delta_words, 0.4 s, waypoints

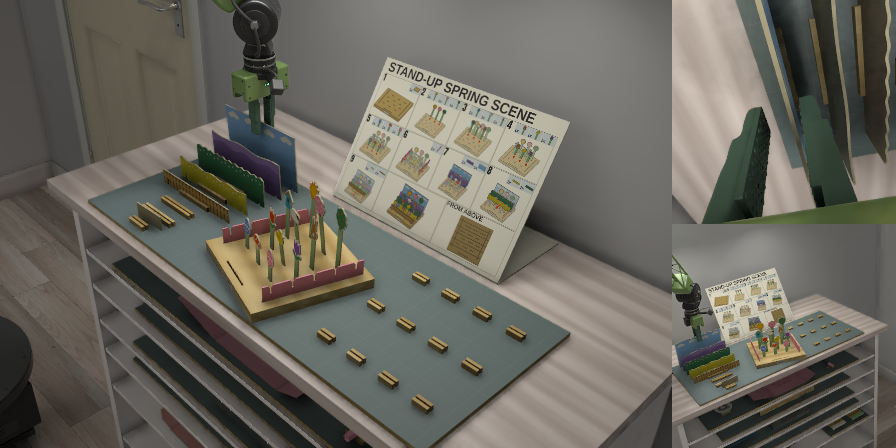R -145 696 1462, 0 100 0, -73 0 -69, 24. Base. Camera 806, 1 53 85, 100 -1 0

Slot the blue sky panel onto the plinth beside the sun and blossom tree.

R down 5 tipaway 0 close 24 B500500500
